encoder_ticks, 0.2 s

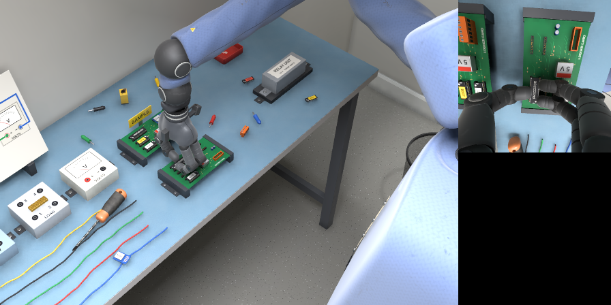R joints 97 25 -114 99 -69 2 -16, 759 -76 33, 1 0 -100, -100 1 -1, 8, tips 0 -16 158, 15 15 159, -15 14 158. Torso joints 714. Base. Camera -119 744 1373, 44 -51 -74, -75 -66 1
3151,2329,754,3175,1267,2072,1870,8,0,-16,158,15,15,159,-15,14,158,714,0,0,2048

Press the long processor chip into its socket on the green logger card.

3141,2327,750,3169,1273,2066,1865,0,0,-8,154,15,8,157,-15,8,157,713,0,0,2048
